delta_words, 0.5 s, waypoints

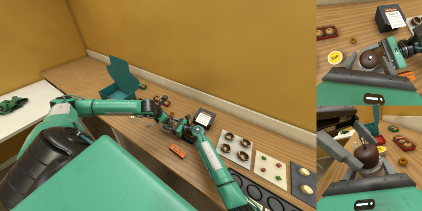R 61 632 480, -79 25 56, 57 0 82, 73. L 65 581 478, 56 76 32, 50 0 -87, 76. Base. Head 37 44. Camera 689, 0 70 71, 100 0 0

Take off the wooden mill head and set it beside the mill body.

R up 2 tipaway 0 close 8 L down 5 near 1 tipaway 0 close 30 B500500500
